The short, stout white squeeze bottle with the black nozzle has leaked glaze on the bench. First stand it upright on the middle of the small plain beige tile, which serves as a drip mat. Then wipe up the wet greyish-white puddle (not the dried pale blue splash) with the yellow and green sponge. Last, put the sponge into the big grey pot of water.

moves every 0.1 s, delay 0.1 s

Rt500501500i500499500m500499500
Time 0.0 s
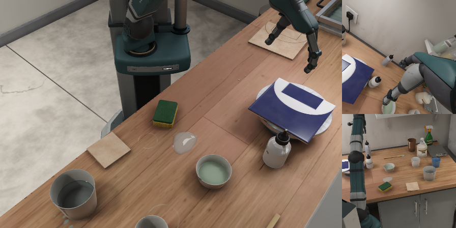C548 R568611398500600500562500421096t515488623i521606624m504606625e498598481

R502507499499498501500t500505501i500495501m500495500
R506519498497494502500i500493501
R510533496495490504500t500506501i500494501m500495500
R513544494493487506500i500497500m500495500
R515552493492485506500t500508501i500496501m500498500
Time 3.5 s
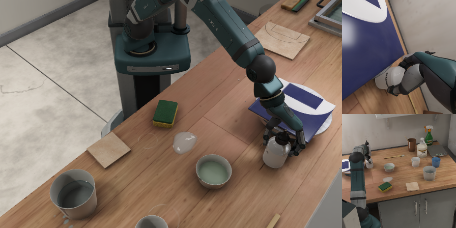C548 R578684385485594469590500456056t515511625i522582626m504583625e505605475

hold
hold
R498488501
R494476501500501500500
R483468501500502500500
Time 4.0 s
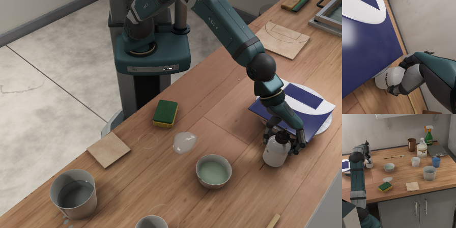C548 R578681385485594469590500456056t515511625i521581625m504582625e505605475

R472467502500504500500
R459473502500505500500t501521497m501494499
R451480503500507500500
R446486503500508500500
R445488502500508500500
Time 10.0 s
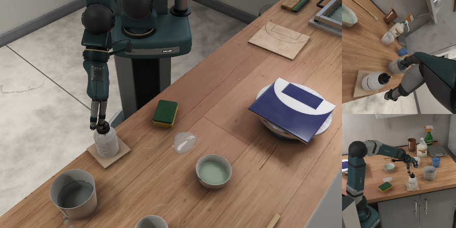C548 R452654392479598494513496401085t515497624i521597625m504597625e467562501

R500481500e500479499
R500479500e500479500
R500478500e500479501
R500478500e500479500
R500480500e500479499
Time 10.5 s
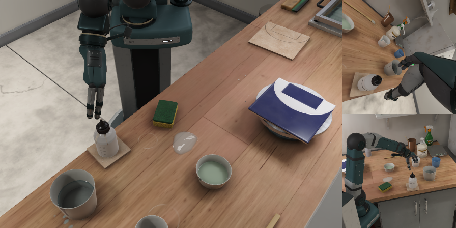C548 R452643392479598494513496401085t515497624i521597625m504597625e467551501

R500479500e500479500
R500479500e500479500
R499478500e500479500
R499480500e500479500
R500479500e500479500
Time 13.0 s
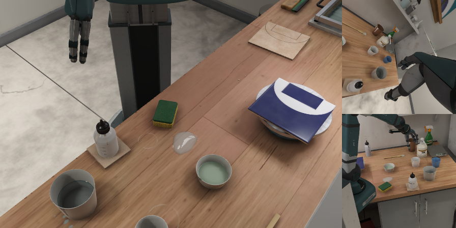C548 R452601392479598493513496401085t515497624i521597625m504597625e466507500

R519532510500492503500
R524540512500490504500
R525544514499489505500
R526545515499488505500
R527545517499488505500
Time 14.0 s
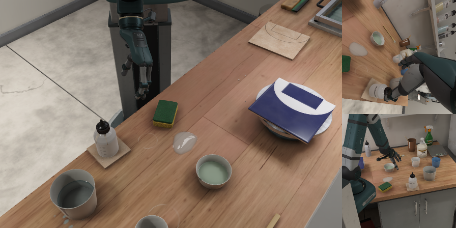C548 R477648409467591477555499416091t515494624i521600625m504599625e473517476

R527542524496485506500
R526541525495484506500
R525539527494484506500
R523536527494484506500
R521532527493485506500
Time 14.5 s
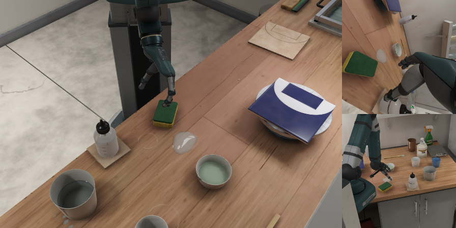C548 R490669422465584458577500436091t515494624i521600625m504599625e485535456

R518528527492485506500
R514521523494488504500
R510514516496492503500
R505507508497496501500
hold
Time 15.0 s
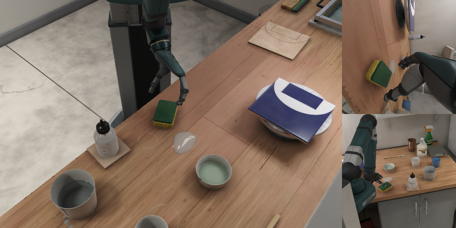C548 R497679431469577444587500451091t515494624i521600625m504599625e495552447

R500500500500500500500
hold
R500501500
R501509501500499500500
R502519502t500502500i500498500m500499500
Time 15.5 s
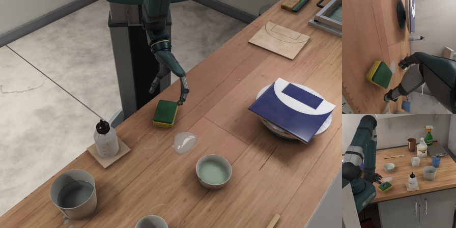C548 R497679431469576444587500451091t515494624i521600625m504599625e496552447

R502526501m500498500
R501529500
R499526498
R499520497500501500500
R499511498
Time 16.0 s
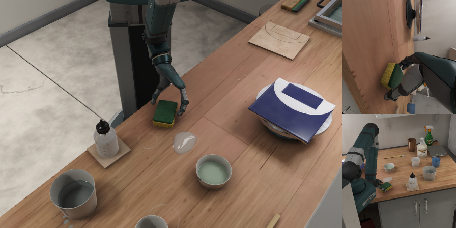C548 R497694431469576443588500452087t515496624i521598625m504598625e498569441

hold
hold
Rt500507500i500493500m500494500
R500500500t500514500i500487500m500488500
Rt500513500i500487500m500488500
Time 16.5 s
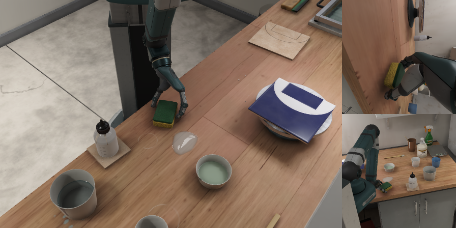C548 R497695431469576444587500451079t515500624i521593625m504594625e498570441

Rt500513500i500488500m500488500
Rt500512500i500489500m500488500
Ri500495500m500489500
Rt500498500i500495500m500495500
Rt500499500i500499500m500499500
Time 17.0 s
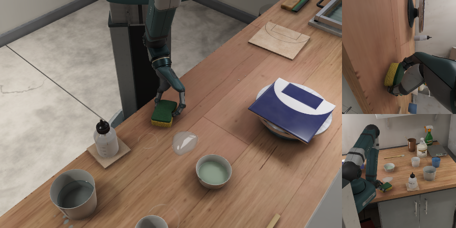C548 R497695431469576444587500451053t515512624i521580625m504580626e498570441

Rt500505500i500496500m500498499
Rt500512499i500494499m500496499
Rt500514499i499493499
Rt500512499i499493499m501495499
Rt500511499i500493499m501495499
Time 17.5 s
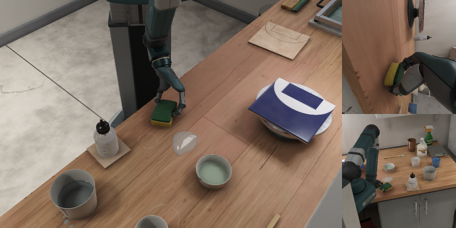C548 R497695431469576444587500451048t516515624i521576625m504579625e498570441

Ri500493499m500494499
Rt500509499
R500499500t500509499i500494499m500494499
R500491498t500509499i500494499
R499484495500501500500t500509499
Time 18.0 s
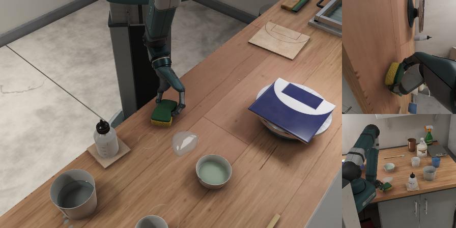C548 R497694431469577444587500451043t516518624i521573625m504577625e498570441

R498482486500502500500t500509499i500494499m500495499
R496485475500504500500t500508499
R494491463500505500500t500507500i500495500
R493498456500506500500t499506500i500496500m500496500
R493504453500505500500t499505500i500497500
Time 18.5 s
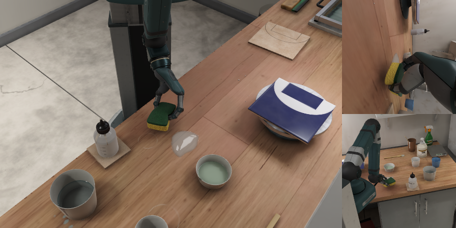C548 R494688415465577446584500445041t516518624i521572625m504575625e491558443

R493507454500505500500
R494507464500504500500t499504499
R496506476t499504499i500498499
R498503488500501500500t499503500i500498500
Rm500497500
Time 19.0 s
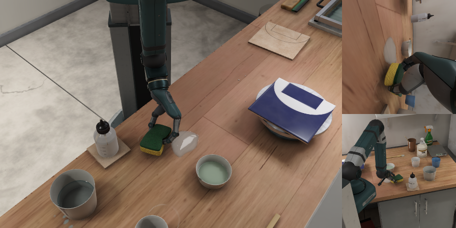C548 R492691399462577448580500440044t516515624i521573625m504575626e487559441

R500500500t500506500i500497500
Rt500508499i500496499m500496499
R500501501t500507499
R503508502500499500500
R507515503500498500500
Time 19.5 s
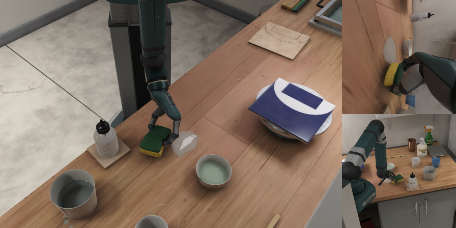C548 R492691399462577448580500440045t516515624i521573625m504575626e487560441

R513513505500497500500t500507499
R518506508500495500500t500509499i500495499
R523502512500494500500m500496499
R526501514500493500500
R527501514500493500500
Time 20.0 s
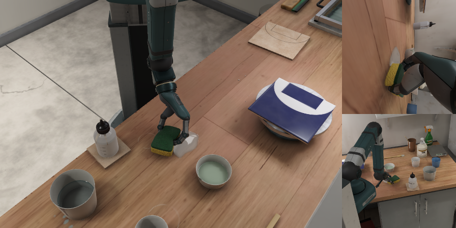C548 R502695403467576445586500448043t515516624i521572625m504575626e495564441

R528501514500493500500i500497500
R528501515500493500500t500507500
R527501515500492500500t500506500i500498500
R527501515501492500500t500505500m500497499
R527501514501493500500t501505500i500499500
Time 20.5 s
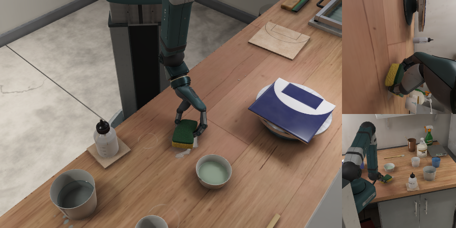C548 R516695410474576441592500460044t514515625i521572625m504575626e505565445

R526501509500494500500t501505500
R524501503500495500500t501505500
R520501491
R515501481t501507500
R507501478500501500500t501509499i500497499
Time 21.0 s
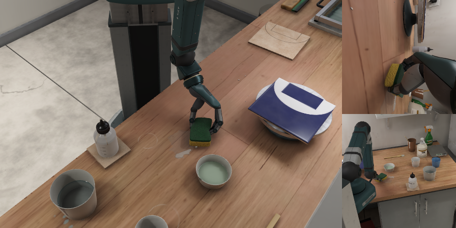C548 R527696409479576439594500467046t515513625i521572625m504575625e510565448

R498501479500503500500t500511498i500496499m501496499
R486501482500505500500
R477501485500506500500t500509499
R474501486500507500500t500506500i500497500
R472501486500507500500t500504500i501498500m500497500
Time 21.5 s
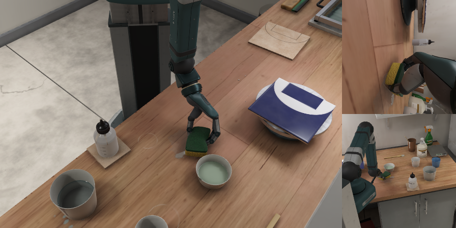C548 R521696400475576441592500460041t516517624i520572625m504575625e506565446

R471501485500507500500t500503500
R471501485500507500500i500498500
R471501486501507501500t500503500i500498500m500497499
R471500486501507501500
R472496486500507500500
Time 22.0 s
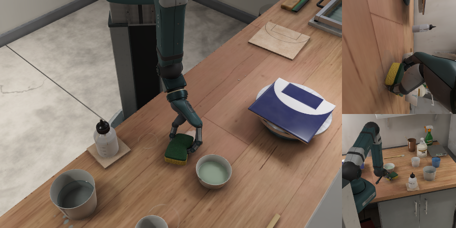C548 R506695393467577445585500448045t516515625i521574626m504576626e495565441

R473491487500506500500t500505499i500496499m500496499
R478485489500505501500t500507499i500495499
R484482492500503501500t500509499m500495499
R491488496500502500500t500511499i500494499
Rm500495499
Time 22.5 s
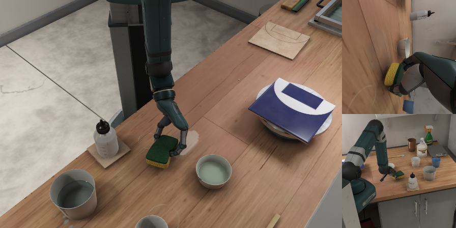C548 R496689388462577448581500442043t516516624i521573625m504575626e488559441

hold
Rt499506499i500496499m500496499
Rt499505500i500497500
Rt499504500i500498500m500497500
R498496498500502499500t499503500i500499500
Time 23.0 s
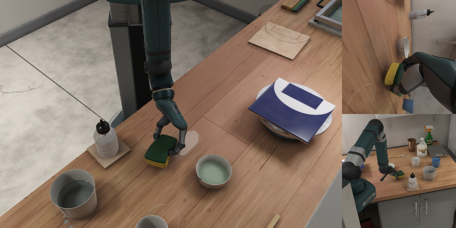C548 R496689388462577448581500441044t516516625i521573626m504575626e488559441

R494489494502505497500
R489481490504508494500t499504500m500497499
R485474487505512491500
R482471484505514490500
R480472483505515490500t500507499i500496499
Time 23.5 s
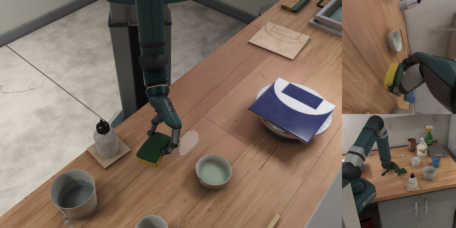C548 R490679383465584460569495428047t515513625i521574626m504576626e482549445

R480474484505515489500t500510499i500495499m500496499
R480475484505515489500t500512499i500494499m500495499
R480476484504515490500
R480478484504515490500t500508499
R480480484504515490500t499506499i500496499m500497499
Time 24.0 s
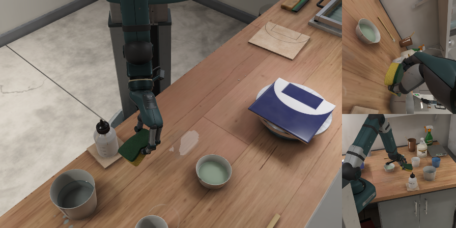C548 R481667375472593475548490413042t516517625i521573625m504575626e476541449

R479482484503516489500t499504499i500497499
R479484485503516489500t499504500i500498500
R479485485503515490500t499504500
R479486485502515490500
R478489485502516490500
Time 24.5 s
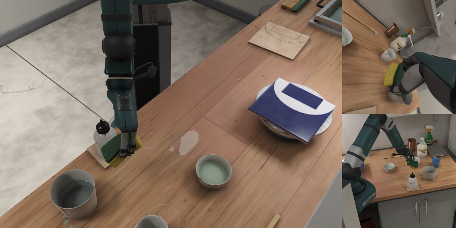C548 R470657367488598488515490402046t516514625i521574626m504575626e469536452

R479491485502516490500
R479493486502516490500
R478494486501516490500
R478495486501516490500
R478497486501516490500
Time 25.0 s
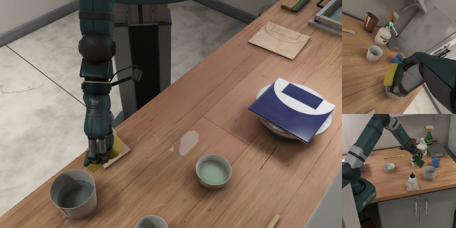C548 R459654359505600492484493402046t516514625i521574626m504575626e463538451

R478500487500516490500
R478502487500516490500
R478503487500516490500
R478506487500516490500
R477507488500516491500
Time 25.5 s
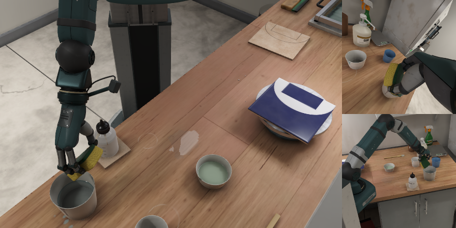C548 R449655352522597489454500411046t516514625i521574626m504575626e458544448

R480507489499514492500
R484506492499511494500
R490504495500507496500
hold
hold
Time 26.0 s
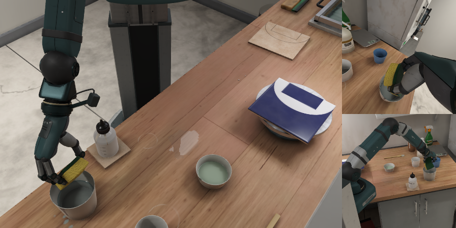C548 R442658348530594485440506420046t515514625i521574626m504575626e454549445

hold
R499509500
R499519500
R499525500
R499525500
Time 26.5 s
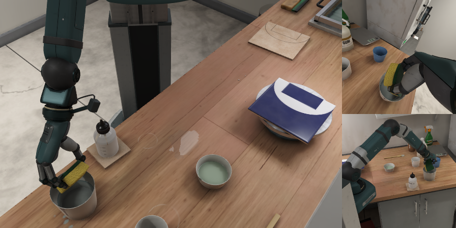C548 R442663348529594485440506420046t515514625i521574626m504575626e454551444

R499524501
R499520501
R499512500
hold
hold
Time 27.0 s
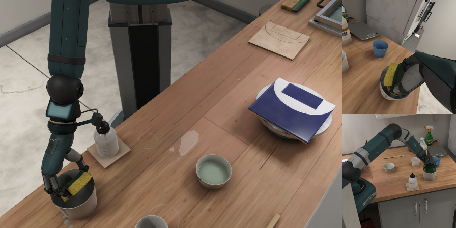C548 R441673348529594485440505420046t515514625i521574626m504575626e453559441

hold
Rt500505500i500499500m500499500
Rt500498500i500506500m500506500
Rt500491500i500514500m500513500
Rt500490499i500515499m500513499
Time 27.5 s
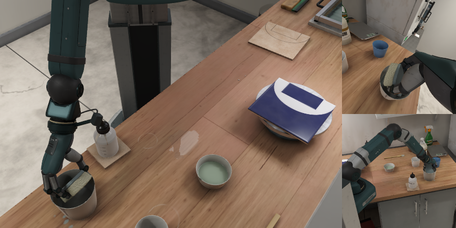C548 R441673348529594485440505420059t516509625i521582626m504583626e453559441

Rt499492499i500512499m501510499
Ri500505499
Rt500498500m500501500
hold
R500495500t500501500
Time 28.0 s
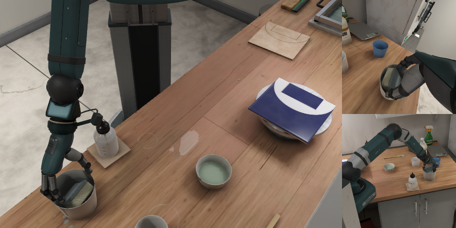C548 R441673348529594485440505420076t515501624i522592625m504592625e453559441

R500485500
R498473502t500490500i500510501m500510500
R495462503500501500500t500490500
R492455504500502500500
R491455505500502500500
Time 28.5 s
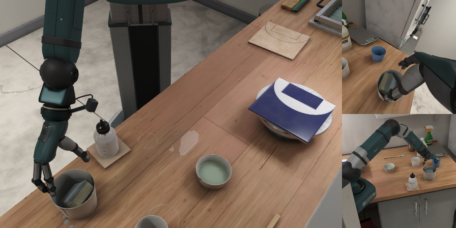C548 R440659348529594484440505421093t515493624i522602626m504600626e453551444

R492461505t500499500
R493470504500501500500
R496482502
R498493501
hold
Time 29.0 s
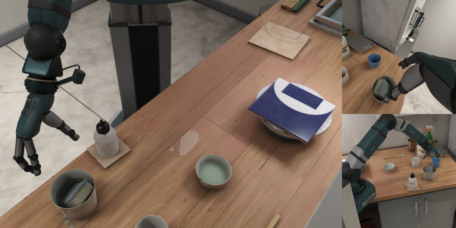C548 R436643351529594483438505422095t515492624i522600626m504601625e453539452

hold
hold
hold
hold
hold
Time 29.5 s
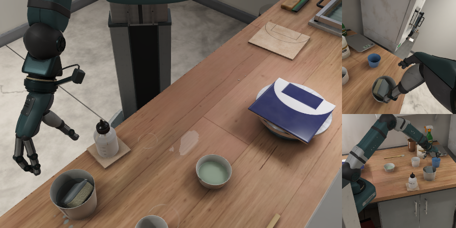C548 R436643350529594483438505422095t515492624i522600626m504601625e453539452

hold
hold
hold
hold
hold
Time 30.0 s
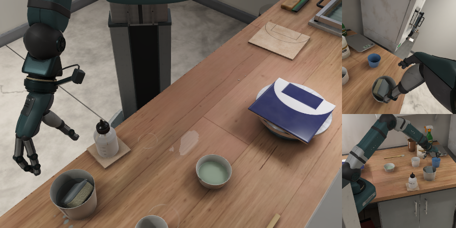C548 R436643350529594483438505422095t515492624i522600626m504601625e453539452

hold
hold
hold
hold
